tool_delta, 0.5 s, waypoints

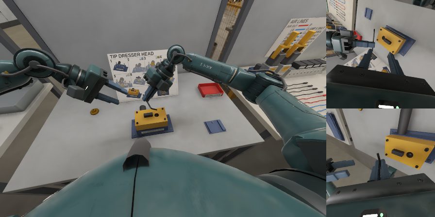R -74 335 338, -59 75 -30, 67 66 33, 4. L -161 281 294, 64 74 22, -69 68 -26, 46. Base. Head -10 50. Camera 1399, 0 77 64, 100 0 0

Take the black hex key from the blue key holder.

R518473506507509509496 L498491528504499499489 B500500500 E500500
